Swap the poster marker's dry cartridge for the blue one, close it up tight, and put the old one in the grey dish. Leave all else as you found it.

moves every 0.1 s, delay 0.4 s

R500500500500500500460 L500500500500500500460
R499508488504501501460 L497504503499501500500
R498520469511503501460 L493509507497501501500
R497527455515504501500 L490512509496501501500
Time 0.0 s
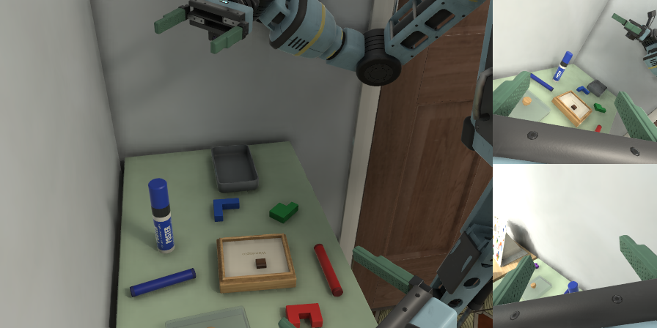C534 R471567448446507416416490553110e569598502 L518601342437508577573473563110e629599294

R496528453516505502500 L489513510496502501500
R497528454517504502500 L489514510496502501500
R498529454517503500460 L489513510497502501500
R499528456517502499464 L490513510497502501500
R500528460518502497500 L490514510496502501500
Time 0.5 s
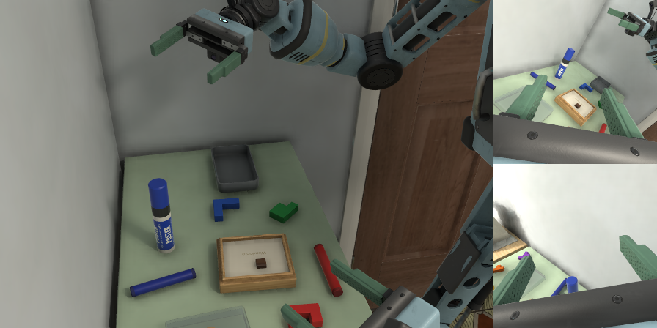C534 R470577431441521422419477554106e568599497 L514606346438511578575477562070e625600296

R502525466519502496500 L489513510496501501500
R503522471519501494500 L489513510496501502500
R505520476518500493500 L489513509496502502500
R506518479517500492500 L489514509496502501500
R507516482517499491500 L489513509497501501500
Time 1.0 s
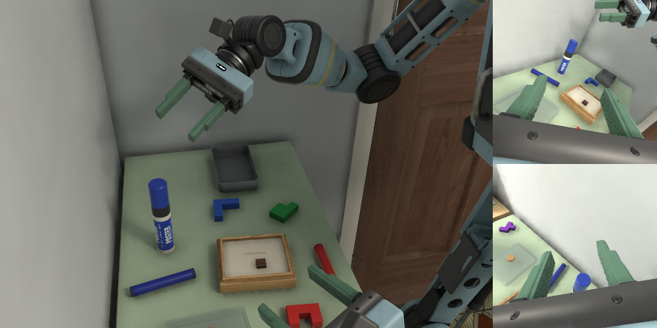C534 R470591409439546436421462548055e561600483 L508613351441515579577483561070e617602301

R507514484516498490500 L489513509497502501500
R508513487516498489500 L489513510496502501500
R509512489516498488500 L489513509496501501500
R509511490515498488500 L489514509497501501500
R509510491514498488500 L488514508497502501500
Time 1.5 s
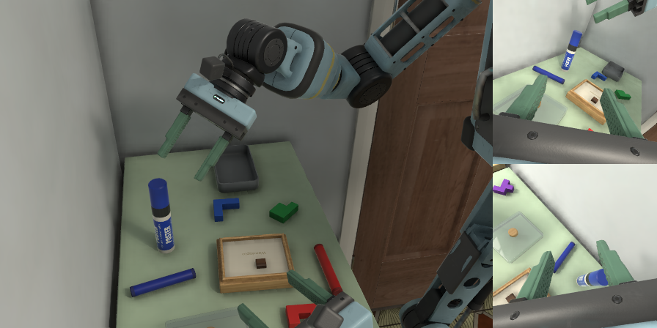C534 R473601398449573454414461534055e552594471 L502621356443518580580489559070e610604306

R510510492513498487500 L488513509497502501500
R510509492513497486500 L488513509497502501500
R510509492513497486500 L489514509497502501500
R511508492512497486500 L489513508497501501500
R511509492511497485500 L489513508497501501500
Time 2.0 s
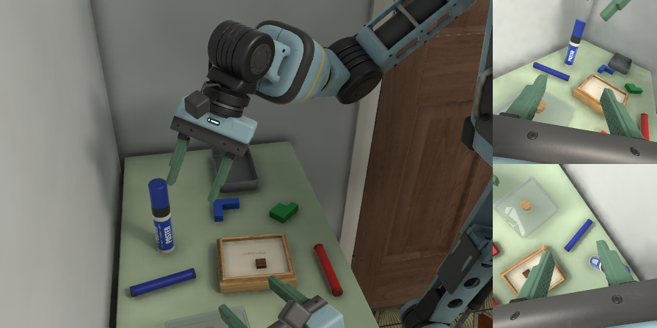C534 R477607393469592476406474522055e543586458 L496628361445522581582494557070e602604311

R511508491511497485500 L489513509496502501500
R508506493508497489500 L491510506
R504502497503499495500 L496504503
hold
hold
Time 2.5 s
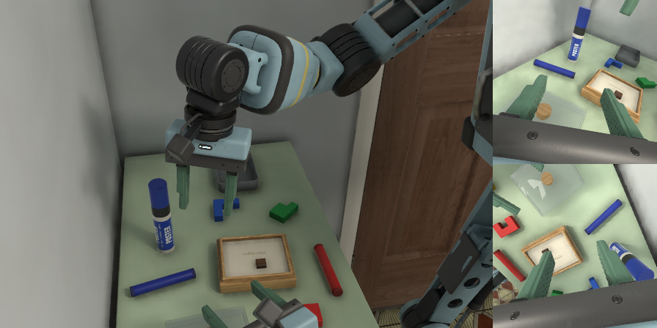C534 R483612388496600497401496513055e538574443 L490635366448525581584499554070e593602317

hold
B502502495
B507506483
B513511467
B520515452
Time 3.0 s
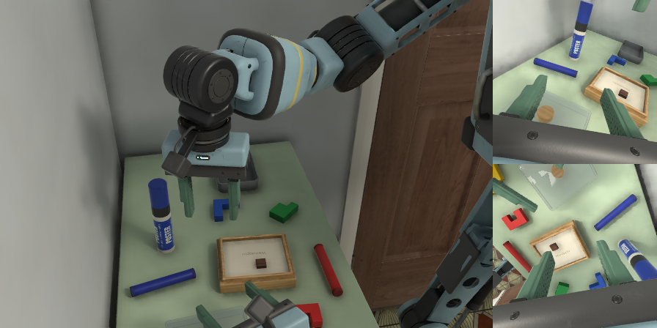C534 R484613388500600500401500512055e538572441 L489636366448526581584500554070e592602318

L498502499500500500500 B525519441
B527521434
B528521431
R500500500 B527520434
B524518441
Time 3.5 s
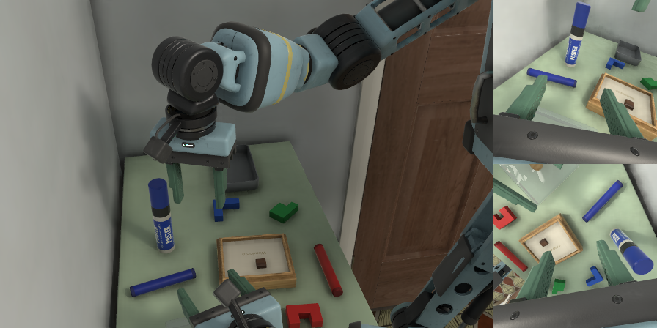C534 R476612399500600500403500526055e537572444 L478636377459526588591500542070e573602315

B520515452
L501499500 B514511466
B507506482
L502499500
hold
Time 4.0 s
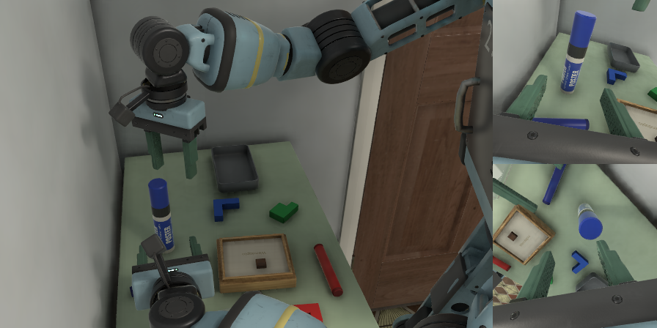C534 R465613420500600500412500547055e535571450 L462637398481526595598500520070e541602317

hold
hold
hold
hold
hold
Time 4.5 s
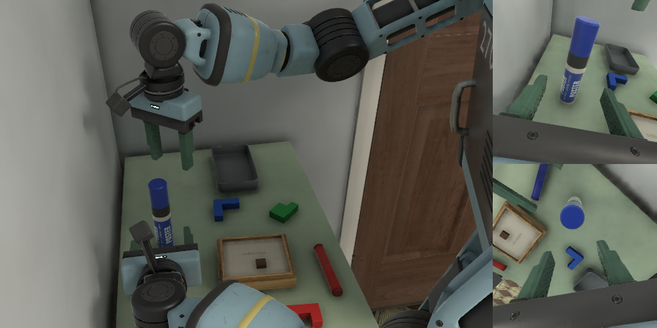C534 R465612423500600500413500550055e535571451 L461636401484526595599500517070e537602317

L498506511
L496513522
L495514528
L495512527
L495510527
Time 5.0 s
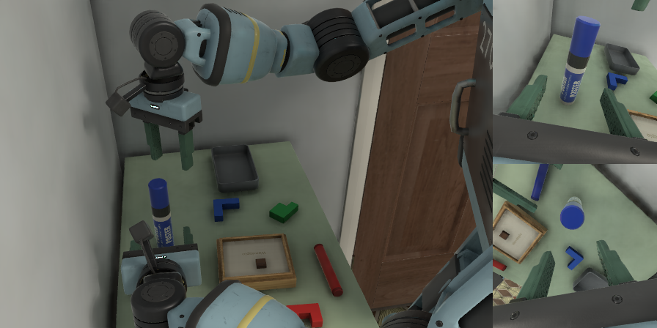C534 R465612423500600500413500550055e535571451 L461637402484526595599500517070e537602319

L496508525
L497504516
hold
hold
hold
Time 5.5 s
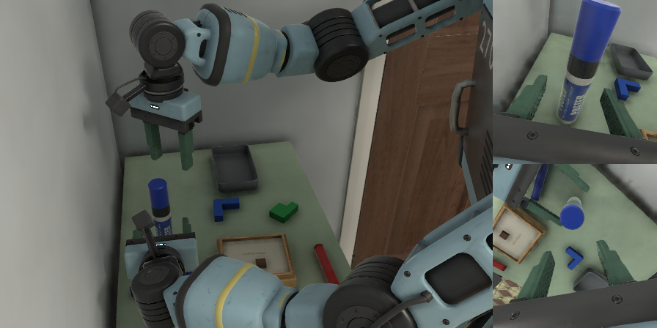C534 R465613423500600500413500550055e535571451 L458644417484526595599500517070e531597335

L500501500500500500460
L500501500500500500460
L500500500500500500460
L500499500500500500460
L500500500500500500460
